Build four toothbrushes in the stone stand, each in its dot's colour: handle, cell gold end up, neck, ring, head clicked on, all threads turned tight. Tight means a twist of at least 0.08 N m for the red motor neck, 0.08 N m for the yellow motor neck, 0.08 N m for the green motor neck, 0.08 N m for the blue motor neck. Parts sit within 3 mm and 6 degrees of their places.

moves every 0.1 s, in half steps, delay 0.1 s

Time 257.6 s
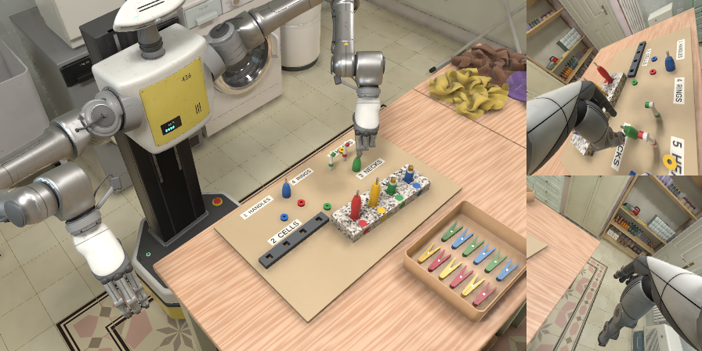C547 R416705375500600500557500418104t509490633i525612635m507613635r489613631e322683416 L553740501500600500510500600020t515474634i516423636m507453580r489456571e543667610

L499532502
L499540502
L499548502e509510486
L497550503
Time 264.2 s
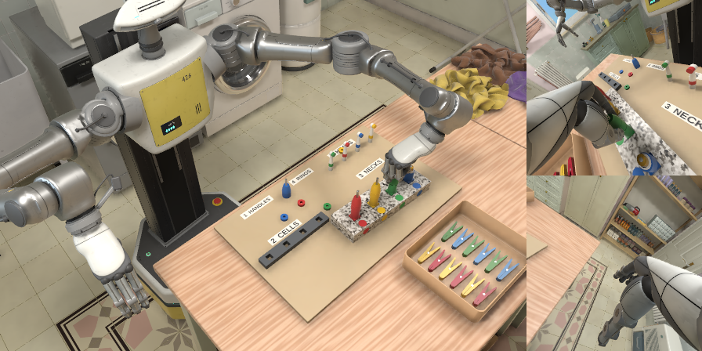C547 R416705375500600500557500418104t509490633i525612635m507613635r489613631e322682416 L572739469496600501594504535011t515468634i516431635m507451567r489454560e546689542

L495498506504532498500t499487496
Lt499487496
Lt499489497i502513497
Lt499489497
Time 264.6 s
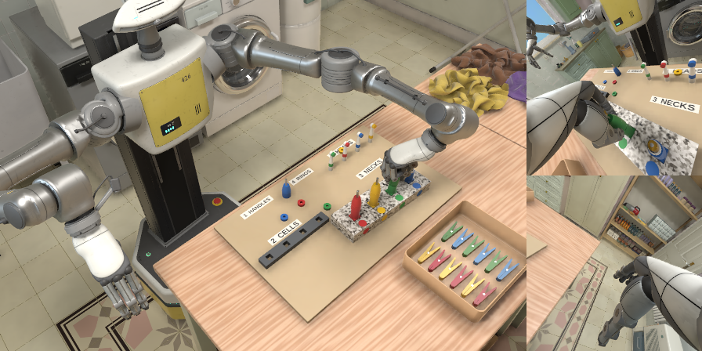C547 R416705374500600500557500418104t509490633i525612635m507613635r489613631e322682416 L572739469497600503600503508011t515468634i516431635m507451567r489454560e538689526

L496498505500500500500t499489497
Lt499491498i502511497
L496498505500498500500t500497499i501504499
L495498506500496500500t500501500i500499500
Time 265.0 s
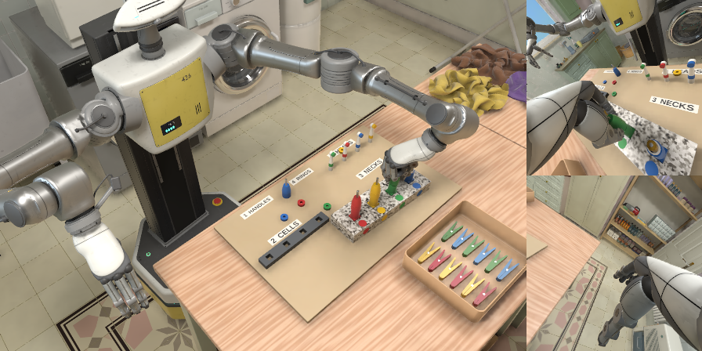C547 R416705374500600500557500418104t509490633i525612635m507613635r489613631e322682417 L572739469496600503600503508011t515468634i517431636m507451567r489454560e537689524

L497500507500494500500
L497498507500488500500i500499500
L499498504498460499500t500501500i500499500e540492574
L498500506498430499500t500502500i500498500
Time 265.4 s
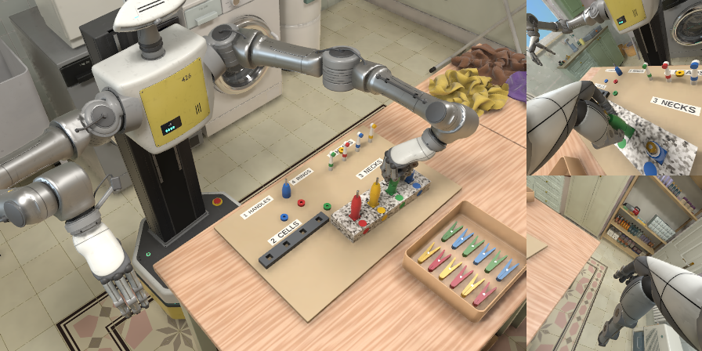C547 R416705375500600500557500418104t509490633i525612635m507613635r489613631e322682417 L572739469496600504599503513013t515470634i517429636m507451567r489454560e540689528

L498500512498408499500t499505500i499495500m500501503r500501503e557480649
L498498509497396497500t499504500m500501506r500501506e542474648
L498496506496390499500t500502500m500501506r500501506e524464641
L497496503496390499500m499500507r500501506
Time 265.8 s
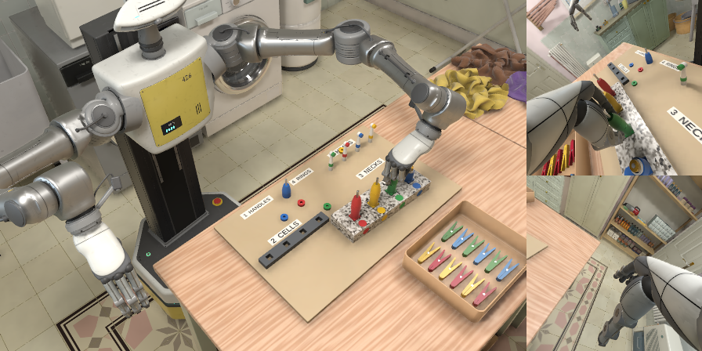C547 R416705375500600500557500418104t509490633i525612635m507613635r489613631e322682417 L572740469497600503575500566019t515474634i516425636m507452571r489455563e550684556

L497496503497396497500i500501499m499500506r500501505
L499496502497408497500m500500505r500501504e487436557
L499498502497416497500
L499498502497420497500m500500502
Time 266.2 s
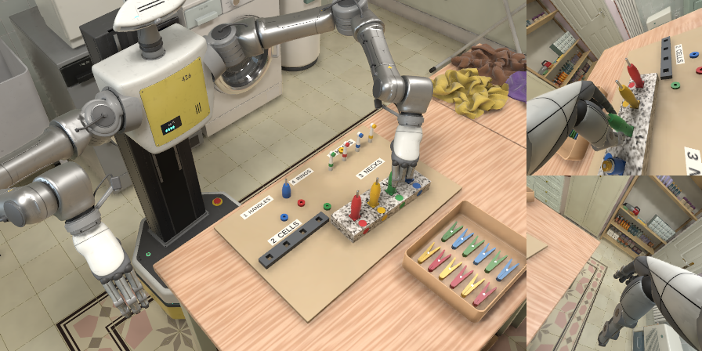C547 R416705375500600500557500418104t509490633i525612635m507613635r489613631e322682416 L572740470498600501511499599019t514474634i516424635m507453578r489456570e550673576

L496498502498422499500
L496496502500420497500e490474490
L499498502500410497500
L500498500500398497500e495490449
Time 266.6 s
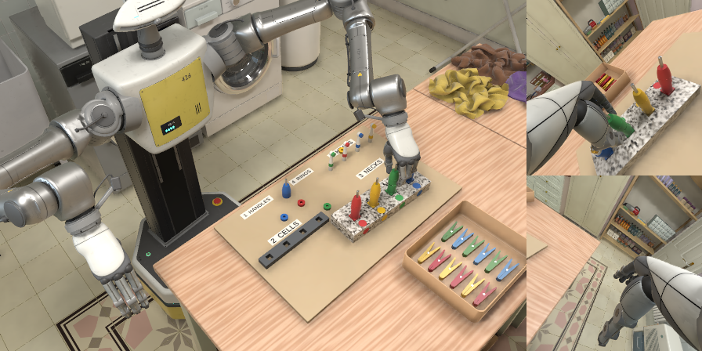C547 R416705375500600500557500418104t509490633i525612635m507613635r489613631e322683416 L572740470498600500456499590019t514474634i516424635m507453580r489456571e548664578

L503498500501392498500
L501496498501390498500
L500496500501388498500e481488397
L499498502501388498500
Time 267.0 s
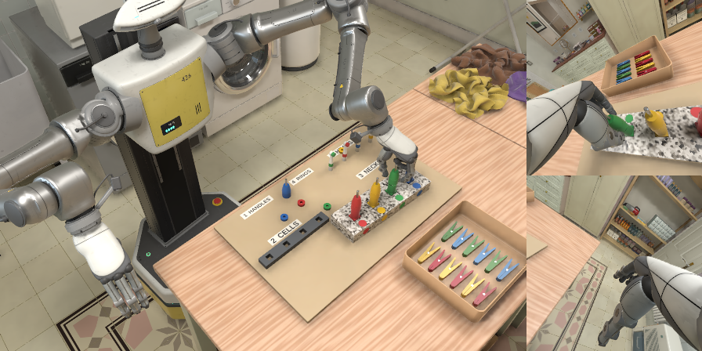C547 R416705375500600500557500418104t509490633i525612635m507613635r489613631e322683416 L572739469499600499406499535019t514474634i516424635m507453580r489456571e546662566

L499496504504390498500e468498387
L499500504503390500500
L497498503503390500500
L497498503504388501500e463532393
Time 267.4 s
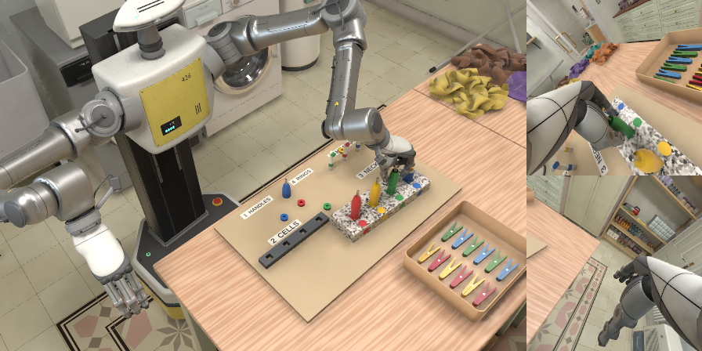C547 R416705374500600500557500418104t509490633i525612635m507613635r489613631e322683416 L572739470500600498409499458019t514474634i516424635m507453580r489456571e541661546

L497500503504388501500e449522391
L496502505503390503500e434514384
L496496502502390501500e436534391
L496494499500394500500e445562403
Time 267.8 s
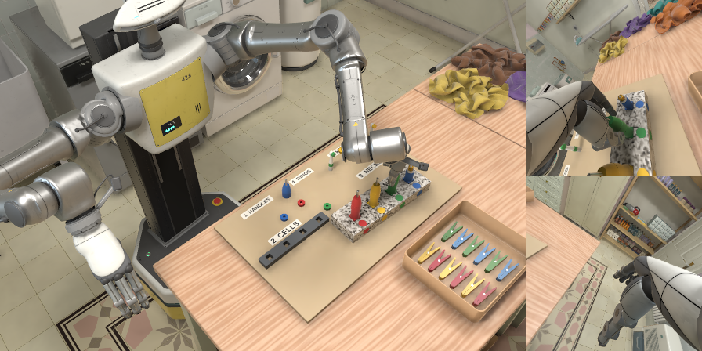C547 R416705374500600500557500418104t509490633i525612635m507613635r489613631e322682416 L572740470500600500466500406019t514474634i516424635m507453580r489456571e532665525

L494498501500430500500
L496498502500472500500
hold
hold
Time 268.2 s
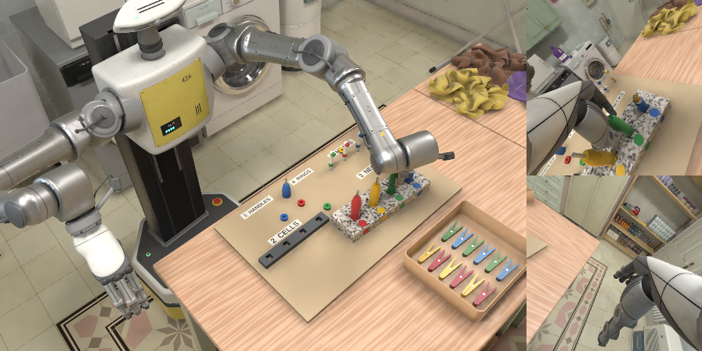C547 R416705374500600500557500418104t509490633i525612635m507613635r489613631e322683416 L572739469500600500517500401019t514474634i516424635m507453580r489456571e525672514

hold
hold
hold
L501500506
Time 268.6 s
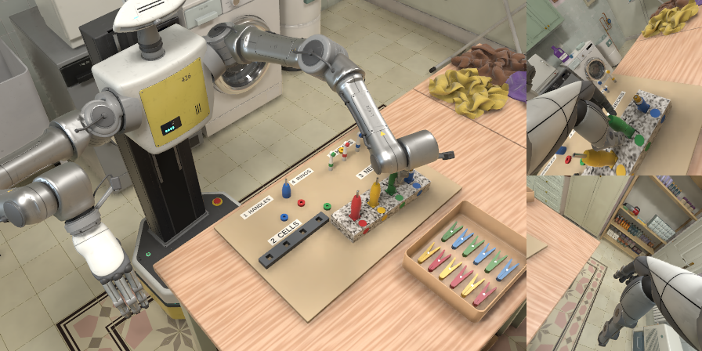C547 R416705374500600500557500418104t509490633i525612635m507613635r489613631e322683416 L572739470500600500517500401019t514474634i516424635m507453580r489456571e525672514

hold
hold
hold
L497498503500502500500t500497500i500502500
L497498503500504500500t500496500i500504500
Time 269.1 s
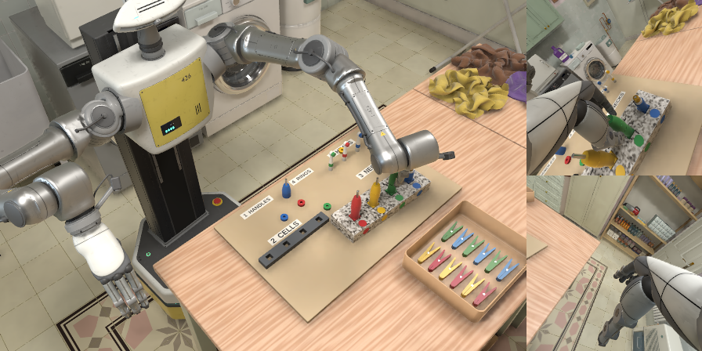C547 R416705375500600500557500418104t509490633i525612635m507613635r489613631e322683416 L572739470500600500517500401019t514474634i516424635m507453580r489456571e525672514

L499498504500504500500t500496500
L499500504499506502500t500496500i500504500
L499500504499510502500t500496500i500504500
L499498504500518500500i500504500
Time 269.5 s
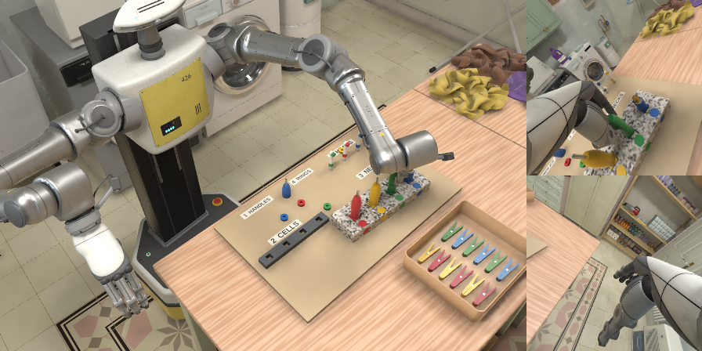C547 R416705374500600500557500418104t509490633i525612635m507613635r489613631e322683416 L572739470500600500514500401013t515470634i516428635m507453580r489456571e525671514

L499498504500550500500t500500499i500501500e499462517
L499500504500586500500t500495498i501505498m500500499r500500499
L499498504498606499500t501489497i502511497m500500497r500500497
L499498504498610499500t501486496i502513496m500500496
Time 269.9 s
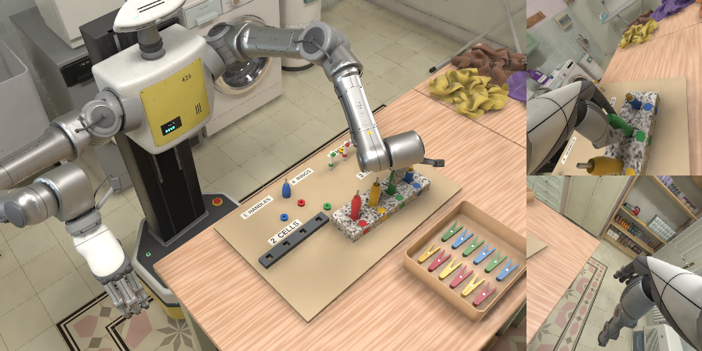C547 R416705374500600500557500418104t509490633i525612635m507613635r489613631e322682416 L572740470500600500479500402011t515469634i516429635m507453580r489456571e526663519

L500496503498610499500t501487497r500500497e519442572
L500498503499608502500t501487497m500500497r500500497
L499498502499608502500t501487497m500500497r500500497e544486598
L500498503497610500500t501487497m500500497r500499497
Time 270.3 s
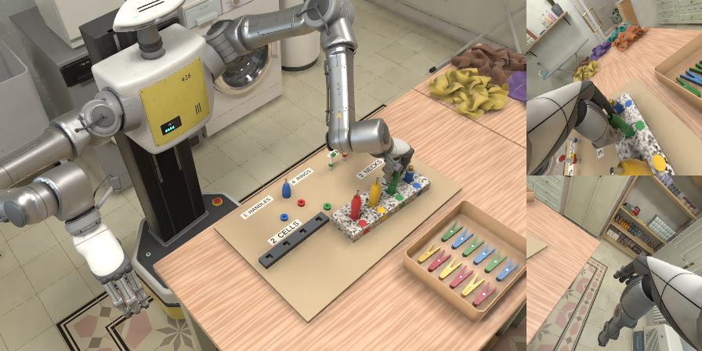C547 R416705375500600500557500418104t509490633i525612635m507613635r489613631e322682416 L572740470500600501416500446010t516468634i517431635m507453576r489456567e530650535

L502498504497610500500t501487497m500500497r500499497
L500498503497610500500t501487497m500500497r500499497e536510602
L500498503497608500500t501487496m500500497r500499497
L500498503497608500500t501487496m500500497
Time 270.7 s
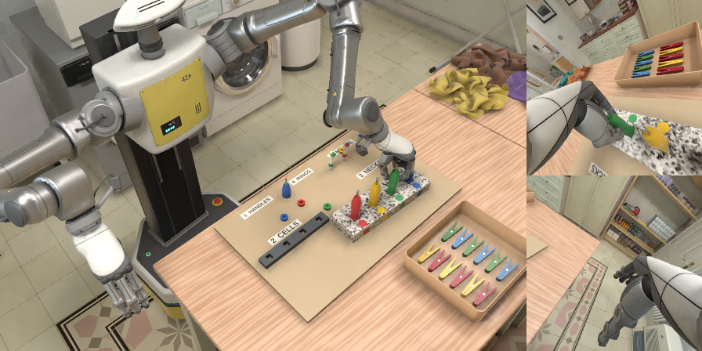C547 R416705375500600500557500418104t509490633i525612635m507613635r489613631e322682416 L572740469500600501402500522010t516468634i517431635m507453572r489455563e539651557

L502498504496604502500t501487496m500499497r500499498e528536580
L502498504497598503500t501488497r500499499
L505498504499588502500t501488497m500499499
L504498501497578500500t501488497e510520510
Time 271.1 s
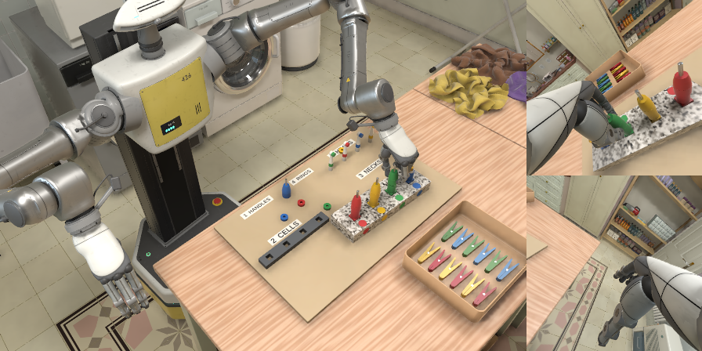C547 R416705375500600500557500418104t509490633i525612635m507613635r489613631e322682416 L571740470500600501443499582010t516467634i516430635m507452568r489454560e544655572

L503498500497570500500t501488497e524556515
L502498501499574502500t501487496e535592513
L502498504500582500500t501487496e537612499
L501498506499590502500t501487497
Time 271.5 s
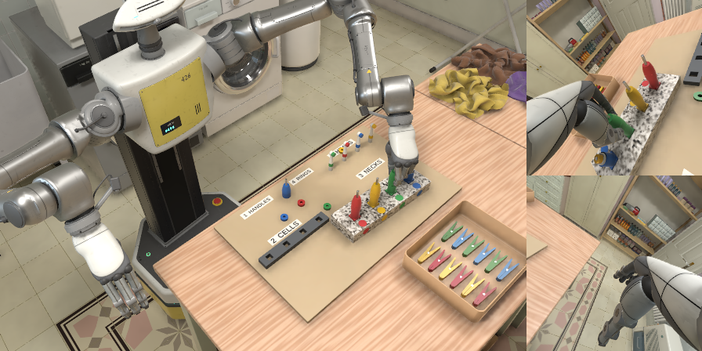C547 R416705374500600500557500418104t509490633i525612635m507613635r489613631e322682416 L572740469500600501493499600010t516468634i516430635m507452568r489454560e548665576

L499498504499598502500t501488497
L496498502500606500500t501488497
L497498500502610501500t501488496
L499498502502610501500t501488496e475536353
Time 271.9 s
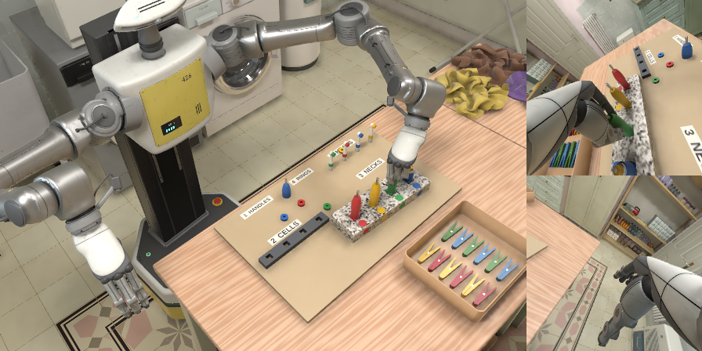C547 R416705375500600500557500418104t509490633i525612635m507613635r489613631e322683416 L572740470501600499558500581010t516468634i516430635m507452568r489454560e552682567

L497500503503610500500t501488497
L497498503504600498500t501488497e439510340
L496498505504562498500t501488497
L496496505504524498500t501488497
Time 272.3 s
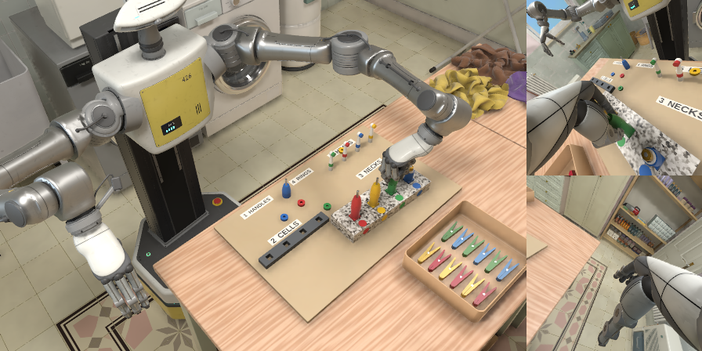C547 R416705374500600500557500418104t509490633i525612635m507613635r489613631e322682417 L572740469499600498598501519010t516468634i516430635m507452568r489454560e545687539

Lt501487497
Lt501488497
Lt501488497
Lt501488496
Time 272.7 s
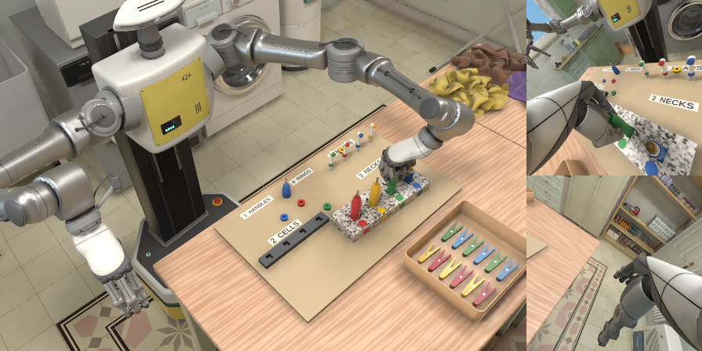C547 R416705375500600500557500418104t509490633i525612635m507613635r489613631e322682417 L572740470500600500600500508010t516468634i516430635m507452568r489454560e543687534

L496498505500500500500t501488496
Lt501488496
Lt501488497i502512497
Lt501488497
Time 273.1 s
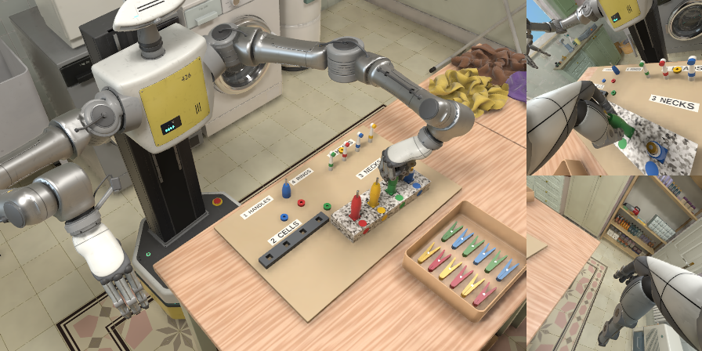C547 R416705374500600500557500418104t509490633i525612635m507613635r489613631e322682417 L572740469500600500600500508010t516468634i516430635m507452568r489454560e543687534

Lt501488497
Lt501488497
Lt500494499i500506499
L496498505500498500500t500500499i500499500
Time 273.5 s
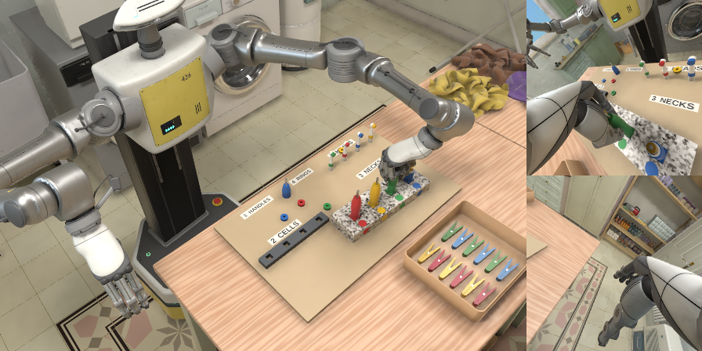C547 R416705374500600500557500418104t509490633i525612635m507613635r489613631e322682417 L572740469500600500600500508010t516468634i517430635m507452568r489454560e543687534

L496498505500494500500t500501500
L499498504500490500500
L499498504498466499500t500501500i500499500
L499498504498426499500t500501500e538488596
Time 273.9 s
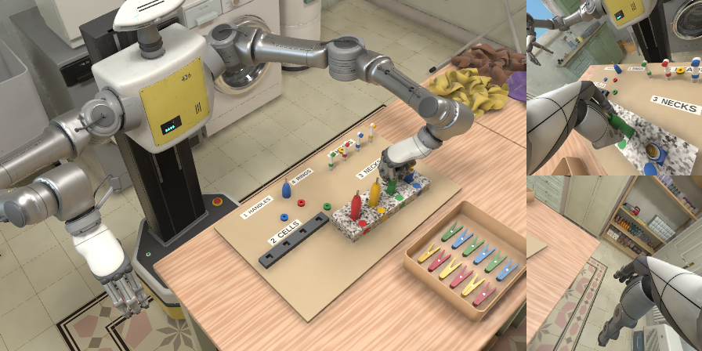C547 R416705374500600500557500418104t509490633i525612635m507613635r489613631e322682417 L571740469500600500599500514013t515470634i517429635m507452568r489454560e544687536

L501498506499398502500t500502500i500497500
L501496506499390502500t500503500i500498500m500500501r500501501e526468632
L499496504497390500500i500499500m500501502r500501502
L497496503496388499500m500501504r500501503e504444603
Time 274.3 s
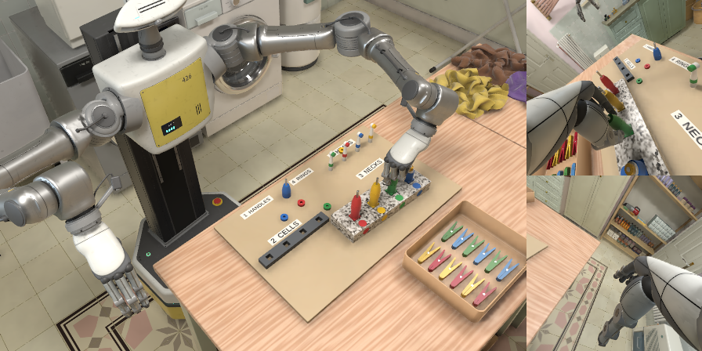C547 R416704375500600500557500418104t509490633i525612635m507613635r489613631e322683416 L572740470500600502567498575017t515472634i517426635m507452568r489454561e551683559

L497500503496396499500r500501503
L499496502496410499500
L499498502497418500500e481436520
L500498503497422500500
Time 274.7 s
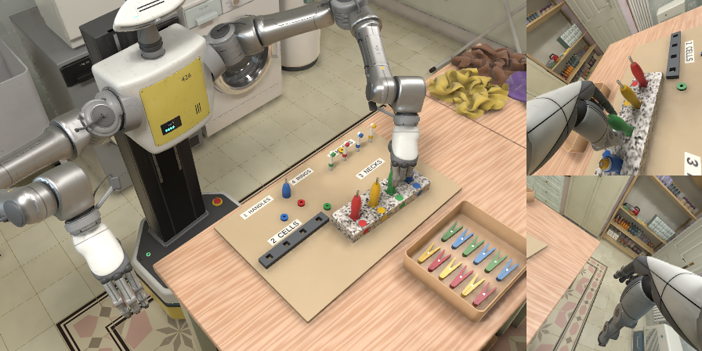C547 R416705375500600500557500418104t509490633i525612635m507613635r489613631e322682416 L572740470500600501502499600017t515473634i517426635m507453572r489455564e550670576

L497498503498424499500e489468501
L497498503498422499500e500500500
L499498502498412499500
L502498501498400499500
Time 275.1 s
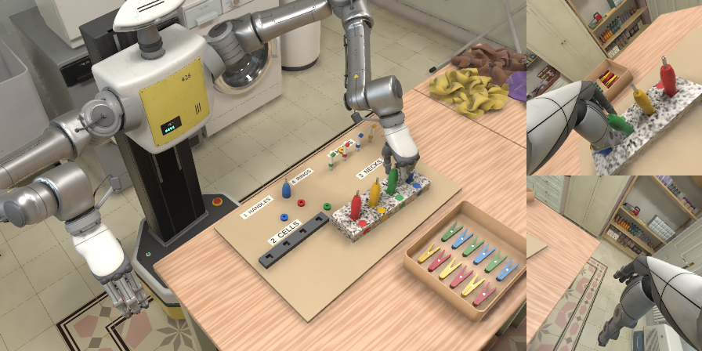C547 R416705375500600500557500418104t509490633i525612635m507613635r489613631e322682416 L572740470499600501448499586017t515473634i517426635m507453572r489455564e547663577

L500498500500392497500
L499498502500388497500m500500501r500500501e490492412
L499498502501388498500t500501500i500499500m500501503r500501504
L499498502501390498500m500501503e476494390
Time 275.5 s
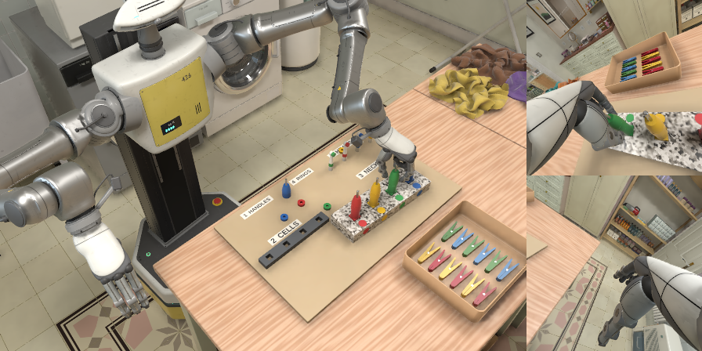C547 R416705375500600500557500418104t509490633i525612635m507613635r489613631e322682416 L572740470499600499403499525017t515473634i517426635m507453573r489455565e547663566

L497498503503390500500m500501504r500501504
L497498503503390500500e463500384
L497498503503388500500m500500502r500500502
L497498503503388500500m500500502e459520392
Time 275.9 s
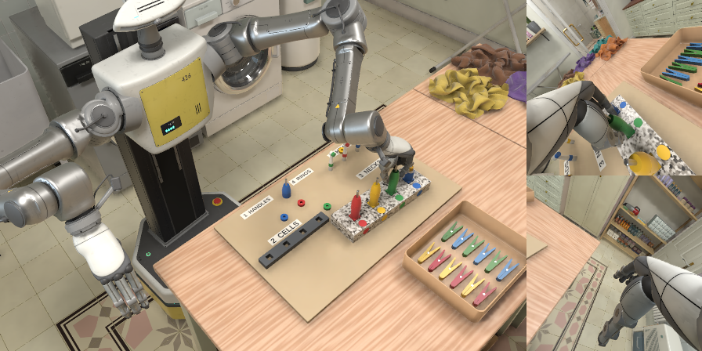C547 R416705374500600500557500418104t509490633i525612635m507613635r489613631e322682416 L572740470500600498414499449018t515474634i517425635m507454577r489457570e542662546

L496502505503390503500r500500501e451520393
L496500505503390503500m500499502r500500501e436516389
L496496502502390501500e434532387
L496494499500394500500
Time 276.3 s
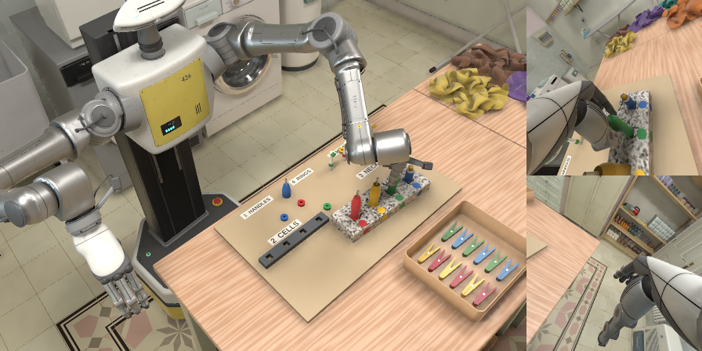C547 R416705374500600500557500418104t509490633i525612635m507613635r489613631e322682416 L572740470500600500476500403018t515474634i517425635m507454579r489457571e532665526

L496496499500430500500e471558440
hold
hold
L496498505499500502500
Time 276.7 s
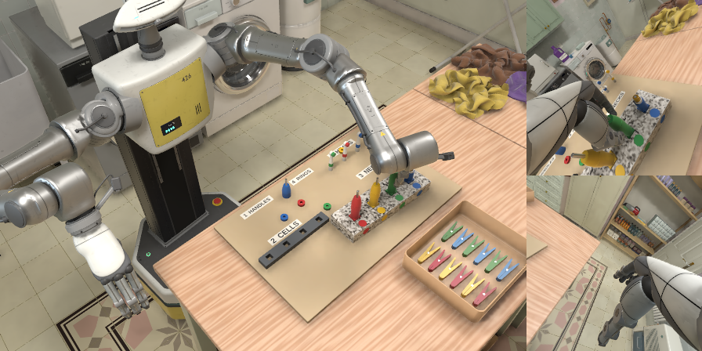C547 R416705374500600500557500418104t509490633i525612635m507613635r489613631e322682416 L572740470500600500517500401018t515474634i517425635m507453579r489457571e526672514

Lm499500501
hold
hold
L499498504500502500500t501497500i500504500
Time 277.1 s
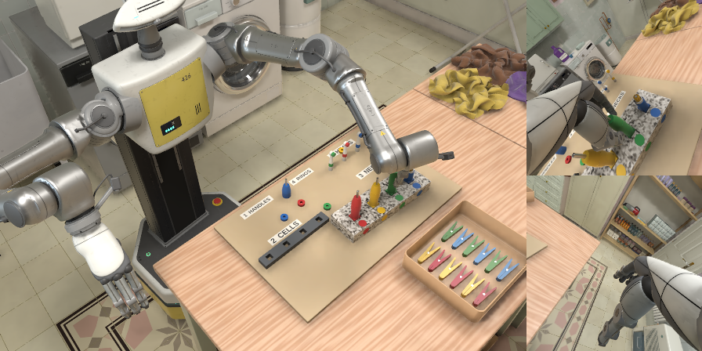C547 R416705374500600500557500418104t509490633i525612635m507613635r489613631e322682416 L572740470500600500517500401018t515474634i517425635m506453580r489457571e526672514

L499498504500504500500
L499498504500504500500i499504500
L499498504500504500500t500497501i499504500
L499498504500508500500i500504500
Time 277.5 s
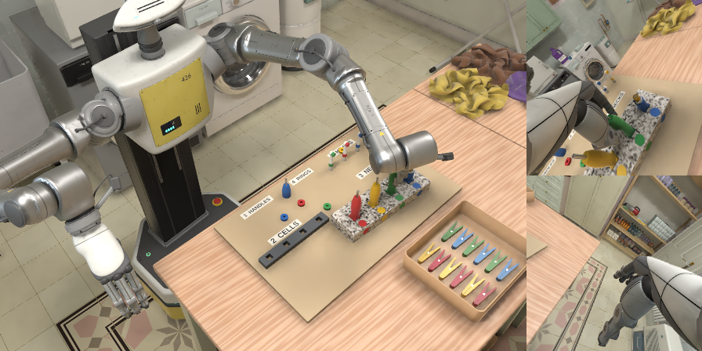C547 R416705375500600500557500418104t509490633i525612635m507613635r489613631e322682416 L572740470500600500515500401014t515471634i516428635m506453580r489457571e526672514

L499498504500516500500t500497500i500505500
L499498504500548500500i500503499
L499498504498584499500t501492498i501508498m500500498r500500499e508438540
L499498504498604499500t501487496i502512496m501500496r500500497
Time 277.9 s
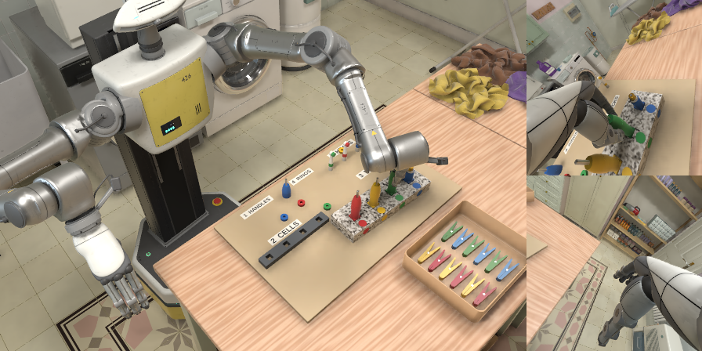C547 R416705374500600500557500418104t509490633i525612635m507613635r489613631e322682416 L572740470500600500490500400012t515470634i516431636m506453580r489457571e527668517

L499498504500610500500t501485496i502514496
L500498503500610500500t501485496i502514496m500500497r500500497e522448572
L500498503499610502500t501485496m500500497r500500497
L500498503497608500500t501485496m500500497r500500497
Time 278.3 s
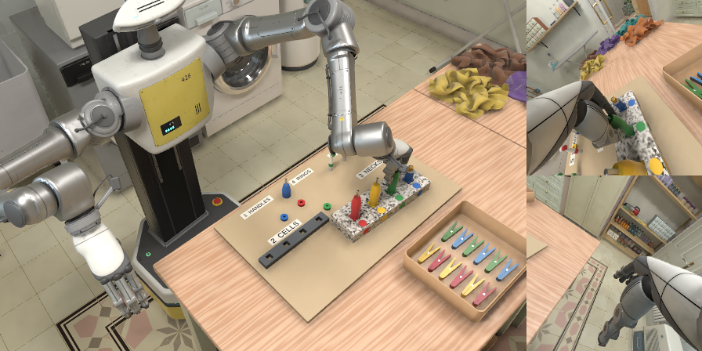C547 R416705375500600500557500418104t509490633i525612635m507613635r489613631e322682416 L572740470500600501423501437010t515469634i516432635m507453576r489456567e530654531

L500498503497608500500t501485496m500500497r500499497e532482593
L500500503497610500500t501485496m500500497r500499497e545508606
L500498503499610502500t501485496m500500497r500499497
L502498504499608502500t501486496m500500497r500499497
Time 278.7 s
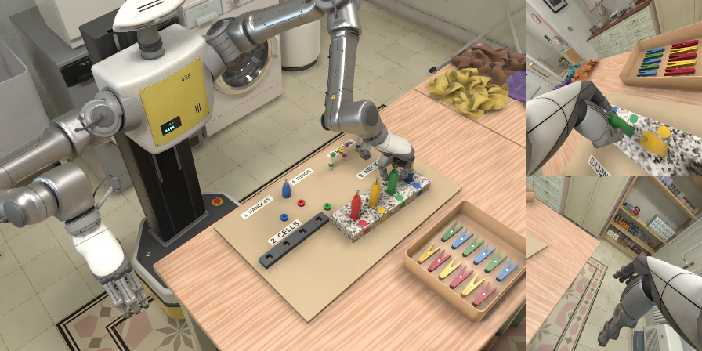C547 R416705374500600500557500418104t509490633i525612635m507613635r489613631e322682416 L571740469500600501401500510010t515469634i516431635m507453572r489455563e537650551

L500500503496608502500t501486496m500500497
L500500503496604502500t501486496m500499497r500499498
L501500506497598503500t501486496r500499499e507508545
L503500505499588502500t501486496m500499499
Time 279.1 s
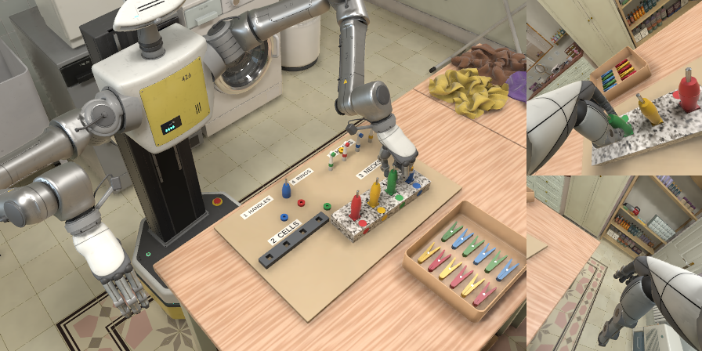C547 R416705375500600500557500418104t509490633i525612635m507613635r489613631e322682416 L571740469500600501435499576010t515468634i516431635m507452568r489454560e544655570

L505498504497576500500t501486496e505510507
L504500501499568502500t501486496e521548512
L502500501499570502500t501486496e537590515
L502500504499580502500t501486496e539612509
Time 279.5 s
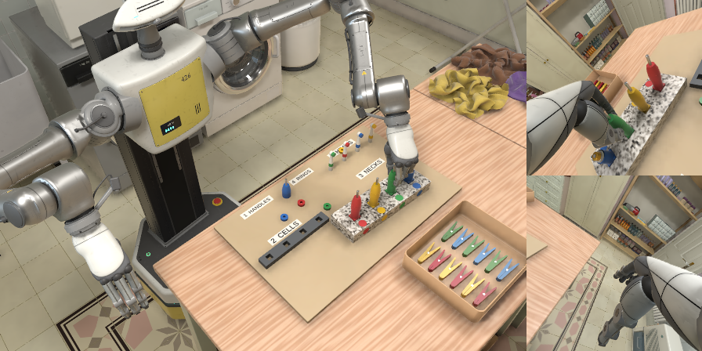C547 R416705374500600500557500418104t509490633i525612635m507613635r489613631e322682416 L571740469500600501484499599010t515468634i516431635m507452568r489454560e545658574

L501500506499588502500t501486496
L499500504502596501500t501486496
L497498503502604501500t501486496
L497498503502610501500t501486496
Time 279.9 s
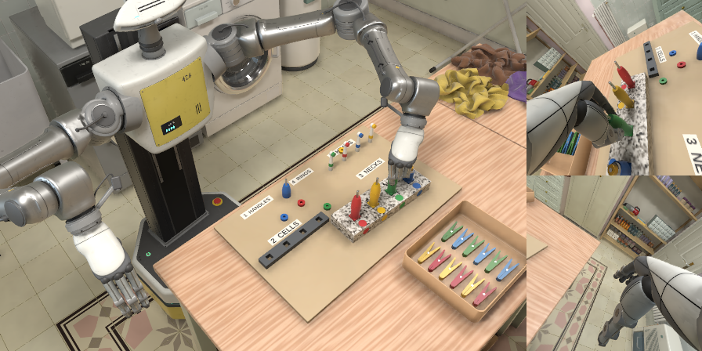C547 R416705375500600500557500418104t509490633i525612635m507613635r489613631e322682416 L572740470500600500546500589010t515468634i516431635m507452568r489454560e551677572

L499500502502610501500t501486496
L499502502502610501500t501486496i503515495e459530341
L497500503503606500500t501486496
L496498505504572498500t500486496
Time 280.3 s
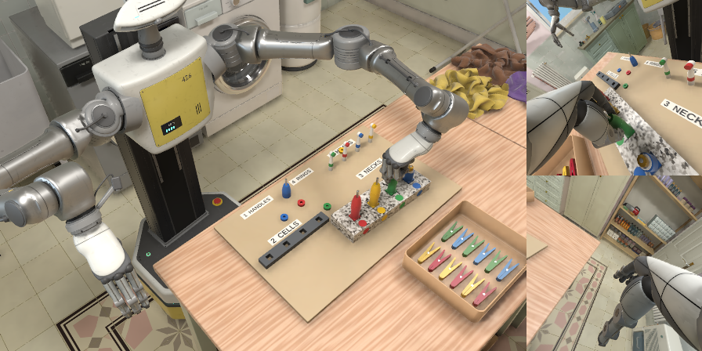C547 R416705375500600500557500418104t509490633i525612635m507613635r489613631e322682416 L572740469499600498595502530010t515468634i517431635m507452568r489454560e548687548

L496498505504530498500t501486496
Lt501486496i501514496
Lt501486496
Lt501486496
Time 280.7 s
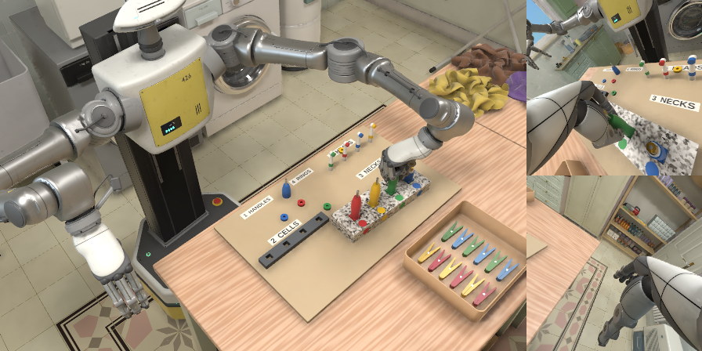C547 R416705375500600500557500418104t509490633i525612635m507613635r489613631e322682416 L572740470499600499600501508011t515469634i517431635m507452568r489454560e543688535

Lt501486496
Lt500492498i501508498
L498498506500498500500t500499500i500501500e495496493
L498498506500494500500t500501500i500499500
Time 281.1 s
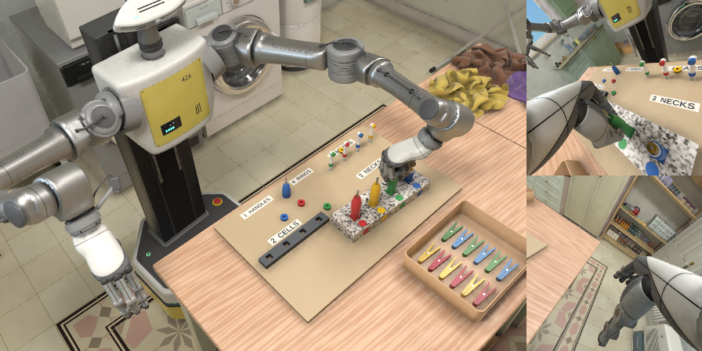C547 R416705374500600500557500418104t509490633i525612635m507613635r489613631e322682417 L571740469500600500600500508011t515469634i516431635m507452568r489454560e543688534

L499498504500492500500
L497500503500472500500t500501500i500499500
L500500503498434499500
L502498507498404499500t499504500i500496500e543476625
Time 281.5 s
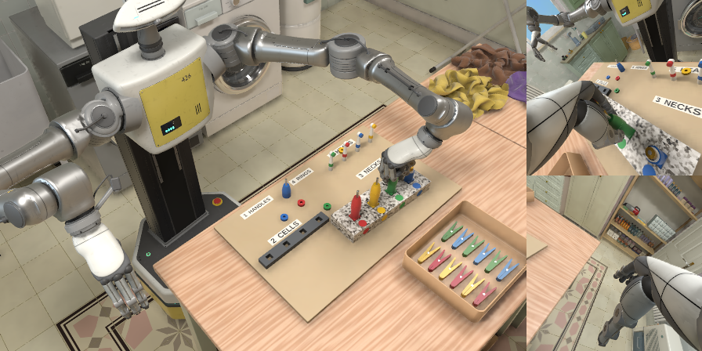C547 R416705374500600500557500418104t509490633i525612635m507613635r489613631e322682417 L571740469500600501597500523014t515471634i516429636m507452568r489454560e545687538

L501496508497390500500i500495500m500501505r500502505
L498496506497388500500m500500505r500503507
L497498503497388500500m500500506r500503507e504450606
L499498502497394500500r500501506
